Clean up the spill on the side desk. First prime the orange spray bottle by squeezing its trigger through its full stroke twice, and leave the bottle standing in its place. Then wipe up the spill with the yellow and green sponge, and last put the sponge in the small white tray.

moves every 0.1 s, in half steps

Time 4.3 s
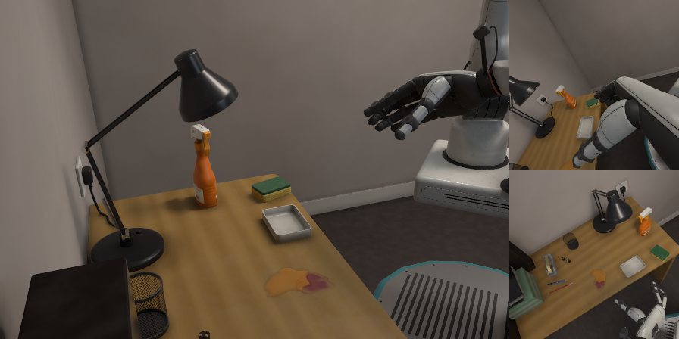C525 R562591494417554484486508599136t521485675i530648677m506649678r482650673l460647646e642511561

R501498502
Ri499500500m500498500
Ri497500500m500473498r500485502l500497502
Ri494500500m501437479r501441491l502469509
Ri493500499m502425446r502417458l509424494
Rm503449441r503434425l510416453
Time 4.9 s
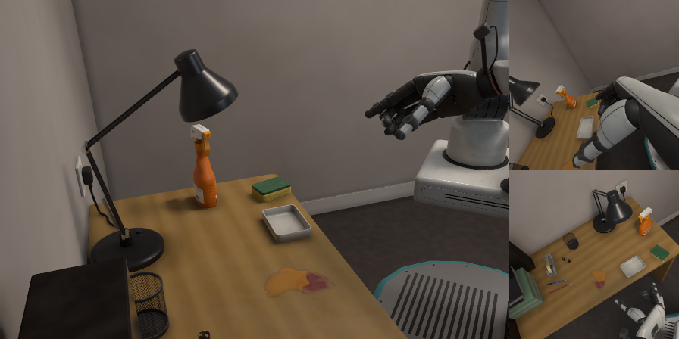C525 R562591494417554484486508599108t521484675i524647677m507581651r483584658l464604654e642511561

Rm502481460r501474440l505452435
Rm501496486r501495474l502489452
R499500503m500499491r501500497l500501485
Ri500501500r501500495l501501494
R478502516502496499500t500506501i500496500
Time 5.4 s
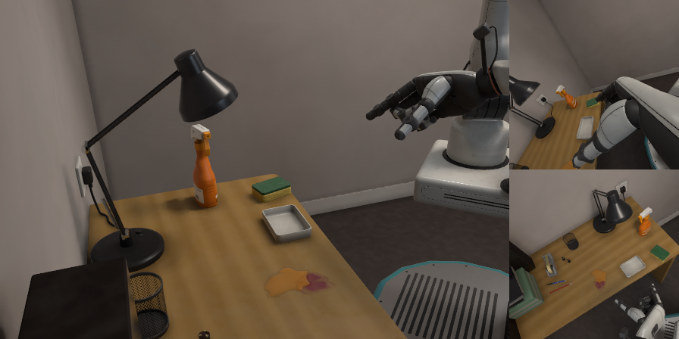C525 R562591494417554484486508599097t521484675i522643678m509562607r486557598l470555588e642511561

R443506538508492497500t500511501i500490500
R418508551511490496500t500514501i500489500
R415508554512490498500t500507500i500496500r500500499
R416508556512490498500t500505500i500498500
R415508554512490498500t500504500i500495500m500500499r500500499l500500499
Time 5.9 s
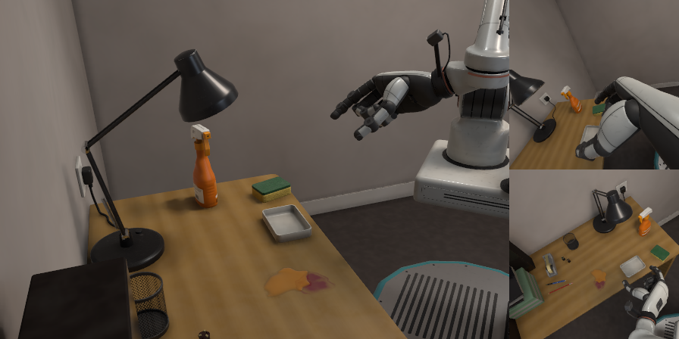C525 R542593506421558482477499597077t522499677i522632678m509562606r486557594l470556585e645511565

R415508554512490498500t500512501i500487501m500500496r500500496l500500497
R415508554512490498500t500501500i500501500m500500499r500500499l500499500
R418508555512490498500m500500501r500500501l500500501
R418508555513490500500
R414508557513490500500
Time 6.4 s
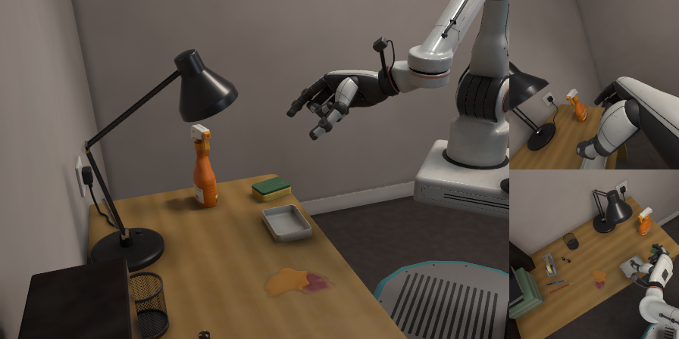C525 R519596519424562480466489593073t522502677i522631678m509562605r486557594l469556584e645511563

R415510554512490498500
R419508553510492498500
R415508554511492500500
R417508553513490500500
R417508553513490500500
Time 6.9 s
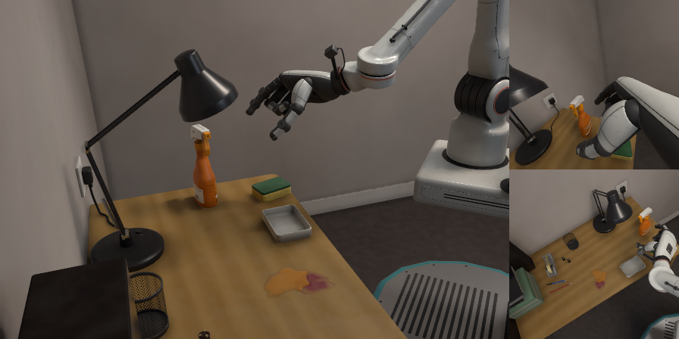C525 R495600533429567479456481587073t522502677i522631678m509562605r486557594l469556585e636511558

R417508553513492500500
R415508554512492498500
R419508553510490498500
R417508553513490500500
R440506539509494501500
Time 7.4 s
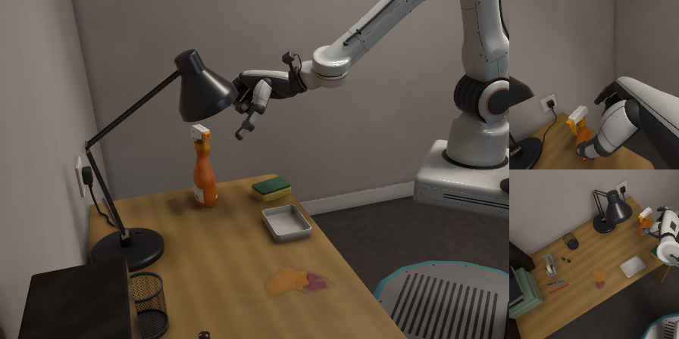C525 R472603546433571479446473580073t522502677i522631678m509562605r486557594l469556585e620514556

R473500520
hold
hold
hold
hold
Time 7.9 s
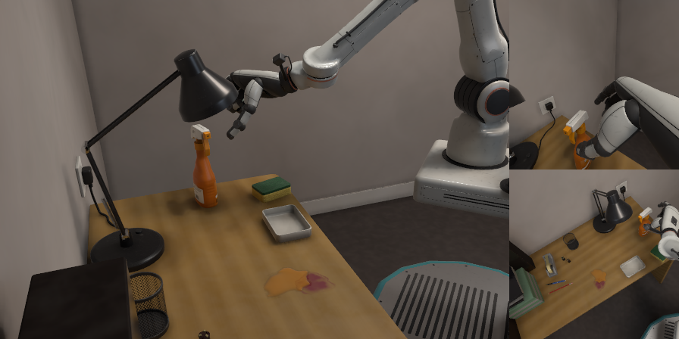C525 R468603549433571480446471579073t522502677i522631678m509562605r486557594l469556585e617515556

hold
R503496501
hold
hold
R497500499t500501500
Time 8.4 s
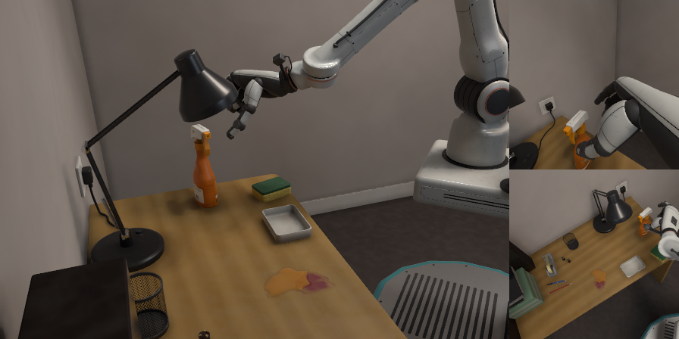C525 R468603549433571480446471579073t522502677i522631678m509562605r486557594l469556585e617515556

R479518489500504500500t500504500i500498500
R461538480500506500500t500514501i500487501m500500497r500500497l501500498
R457546482t500503500i500498500m500500501r499500500l501500500
R464536488t500497500m500500501r500500501
R474526492
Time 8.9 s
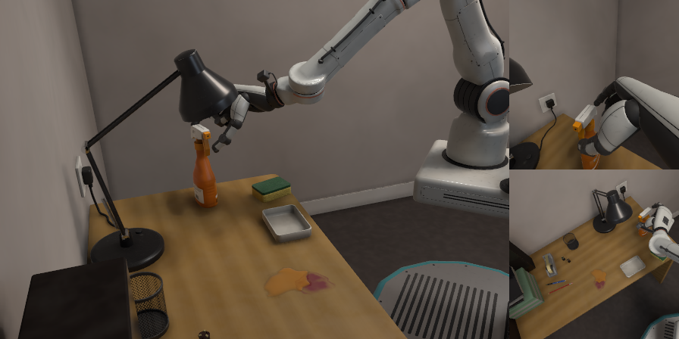C525 R459612545432571481448471580065t522508677i522627678m509562605r486557593l470556584e605520552

R481520494
R490510497
hold
hold
hold
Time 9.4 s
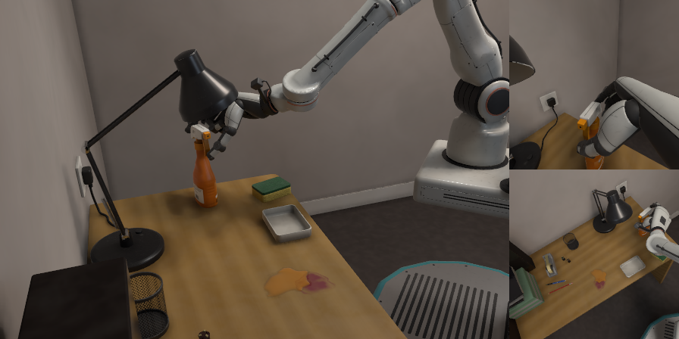C525 R456615544432571481448471580069t521505677i522628678m509562605r486557594l470556585e601522551

hold
hold
Rt500504500i500495500
Rt500510500i500489500
Rt500511500i500489500
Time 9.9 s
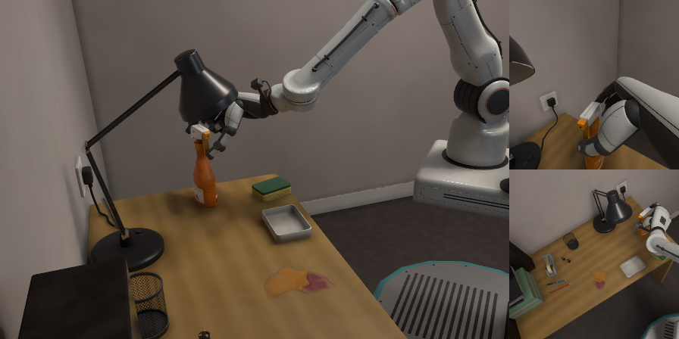C525 R456615544432571481448471580061t522509677i522622678m509562605r486557594l470556585e601522551

Rt500510500i500489500
R503498501t500498500i500499500
Rt501513499i501485499m500500498r500500498l500500498
Rt501530496i502470496m500499495r500500496l500500496
Rt502541493i503459492r500500496l501501496
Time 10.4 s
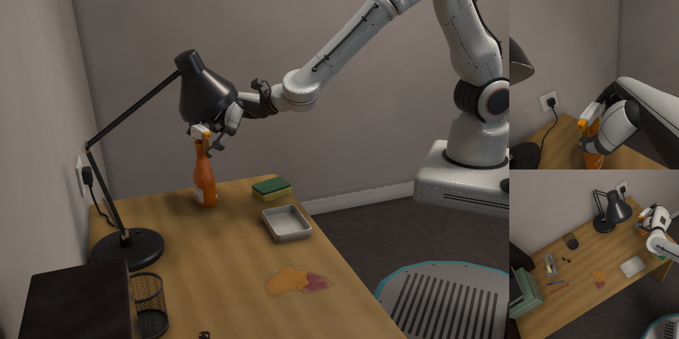C525 R456615544432571481448471580051t520516677i522615678m509562603r486557592l470556582e601522551

Rm500500495r500500496l501501496
Rt508543491i504459490m501500495r500500496l501501496
Rm501500496r500501496
Rm500500496r500501496l500501497
Ri504459490m500500496r500501496l500501497
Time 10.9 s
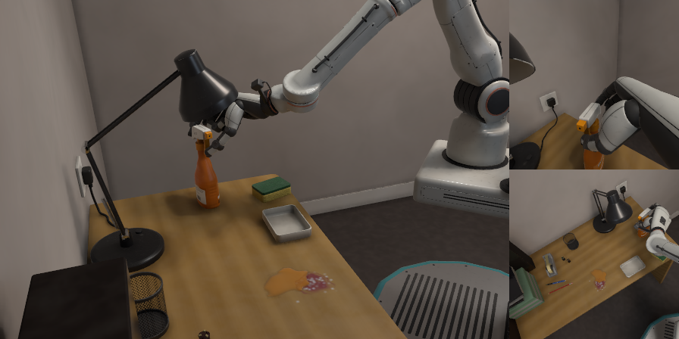C525 R456615544432571482448471580045t520520677i522611678m509561595r486558585l470557577e601522551

Rm500500496r499501496l500501497
Rm500501496r499501497l500501497
hold
Rm500502498r500502498l500501499
hold
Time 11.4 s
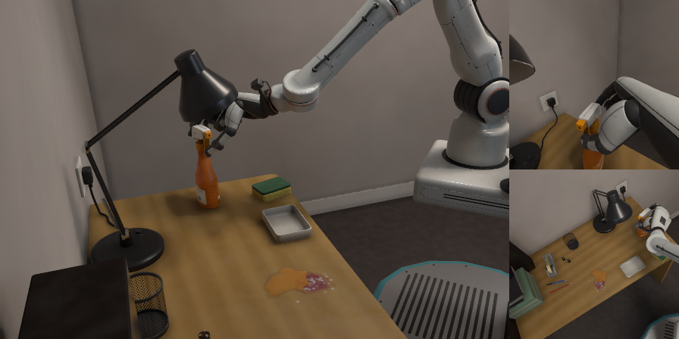C525 R456615544432571482448471580045t521520677i522611678m509563590r486559580l469559573e601522551

hold
hold
R503496503
hold
hold
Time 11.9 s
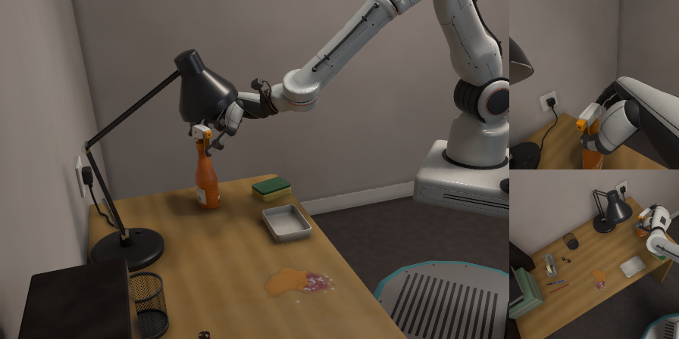C525 R456615544432571481448471580046t521520677i521611678m509564589r486560580l469559572e601522551

hold
Rt502522497i502479497
Rt499500500i500499500
Rt500499500i500501500
Rt500499500i500501500
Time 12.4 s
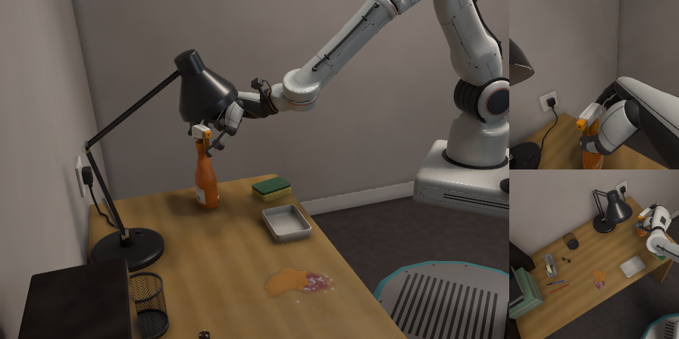C525 R456614544432571481448471580055t522513677i521616678m509564589r486560580l469559572e601521551

Ri501498500
Rt500503500i501498500
Rt500498500i501504500m500499506r500500504l501497503
Rt500496500i500506500m500498510r500498505l500498504
Ri500506500m500498511r500496506l501498508
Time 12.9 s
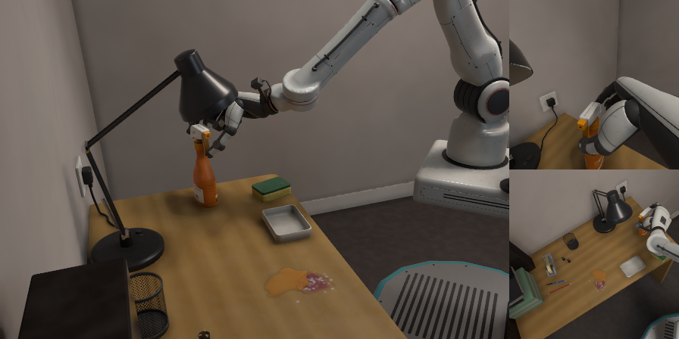C525 R456614544432571481448471580060t521511677i522621678m509562595r486559583l469557575e601521551

Rt500499500i500502500m500500508r500498508l500499505
Rt500501500i500499500m500500505
Ri500498500m500500503r500501505l501500502
Rr500500503l501500502
Rm500500501l501500502
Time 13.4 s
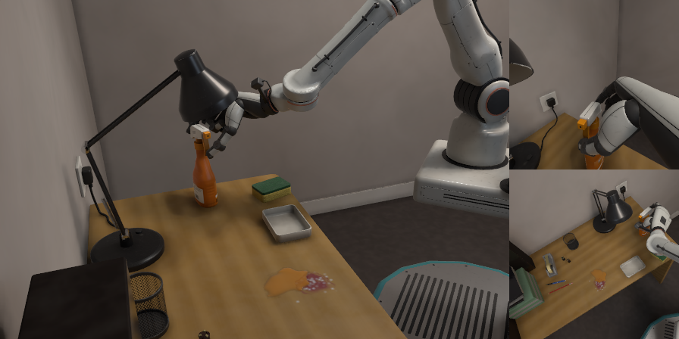C525 R456614544432571481448471580060t521510677i522622678m509561604r486557592l470556582e601521551

Rr500500501l500500502
hold
Rl500499502
Rt500505500i500494500
Rt500511500i500488500
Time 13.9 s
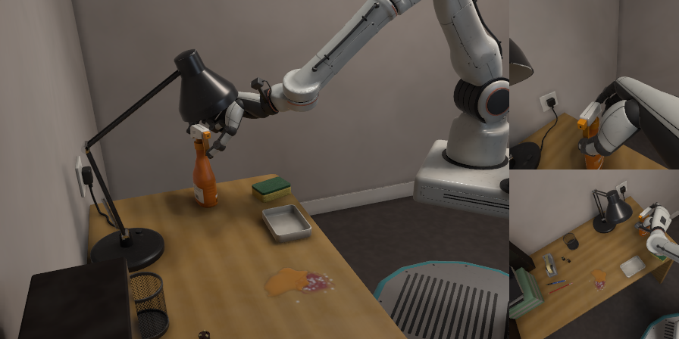C525 R456614544432571481448471580058t521511677i522621678m509561605r486557593l469555585e601521551

Rt500512500i500488500
Rt500506500i500493500l501500499
Rt501522498i502478498m500500497r500501497l501501497
Rt502537494i503463494m500500495r500500496l501501496
Rt503541493i504458492r500500496l501501496
